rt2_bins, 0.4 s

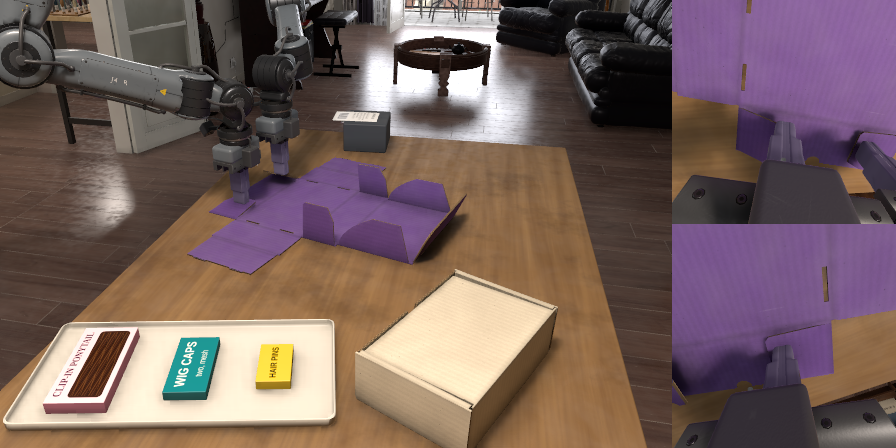R 169 -64 23, 0 1 -100, -1 -100 -1, 0. L 191 56 48, 3 0 -100, 0 -100 0, 0. Base. Camera 902 -964 552, -43 77 -46, 87 49 -1

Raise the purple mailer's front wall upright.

0 128 128 128 128 128 128 255 184 147 132 128 101 128 146 128 128 128
